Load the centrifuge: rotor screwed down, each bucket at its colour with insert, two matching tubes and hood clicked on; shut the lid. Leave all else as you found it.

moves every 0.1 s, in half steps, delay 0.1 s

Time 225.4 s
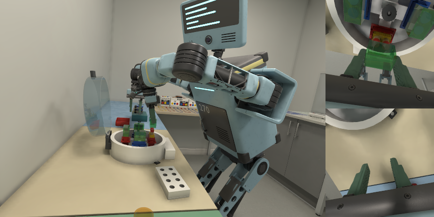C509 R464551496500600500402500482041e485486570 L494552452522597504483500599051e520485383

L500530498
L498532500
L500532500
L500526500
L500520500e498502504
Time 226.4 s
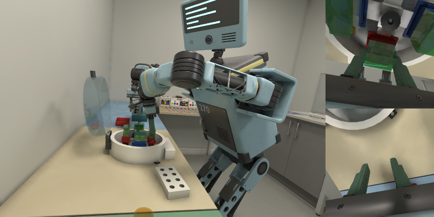C509 R465551496500600500402500482041e485486570 L495564452521598505483499599052e518491383

L502532500e496518502
hold
L502528498
L500516498
L500502498
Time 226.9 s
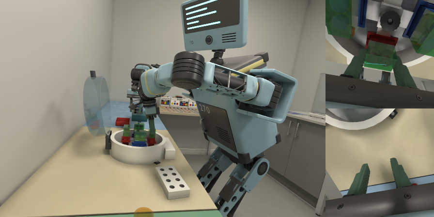C509 R465551496500600500402500482041e485486570 L495564452520598505483499599051e518491383

L500492498
L500484498
hold
L498492500
hold
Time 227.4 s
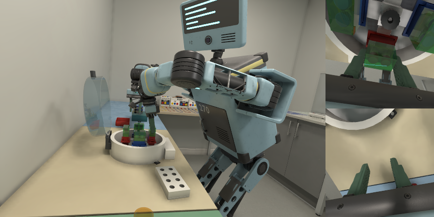C509 R464551496500600500402500482041e485486570 L495562452521598505483499599051e519490383

hold
L500500500500500500500
hold
hold
hold
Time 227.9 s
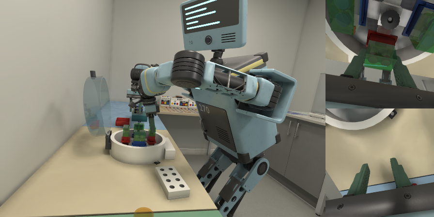C509 R464551496500600500402500482041e485486570 L495562452521598505483499599051e519490383

L500504500
L500508500
L500508500
L500506500500500500512
hold
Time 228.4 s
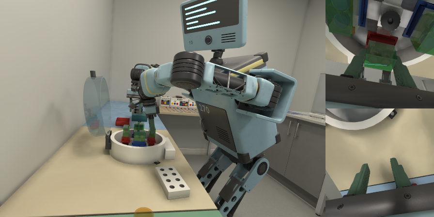C509 R464551496500600500402500482041e485486570 L495564452521598505483499599052e518491383

hold
hold
R500500502 L500498500
R498500510 L500484500
R497500522 L500466500
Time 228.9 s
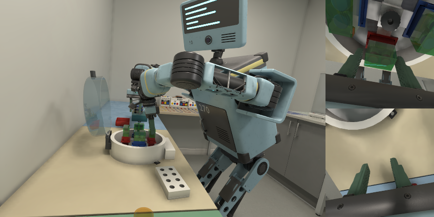C509 R464551497500600500402500482041e486486571 L495563452521598505483499599063e519491383

R494500542 L500434500
R493500554 L496408500498500502505e512446501
R494500548 L480402497498500510500e514440503
R495502532 L458410494497500520500e516442505
R497502514 L427420485494500534500e516444509
